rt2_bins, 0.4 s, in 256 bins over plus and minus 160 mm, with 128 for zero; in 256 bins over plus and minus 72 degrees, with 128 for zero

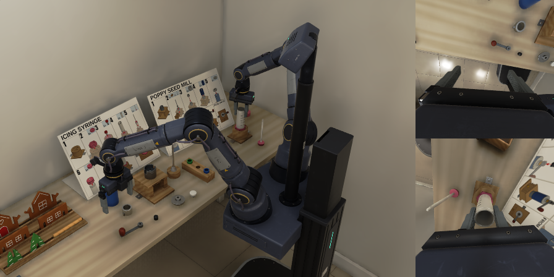R 455 -366 938, 0 0 -100, 97 26 0, 39. L 400 501 1043, 0 0 -100, 0 -100 0, 110. Base. Camera -676 1398 2322, 49 -64 -59, -80 -60 1

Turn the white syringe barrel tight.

0 129 128 128 128 128 43 188 128 128 128 128 128 128 0 128 128 128
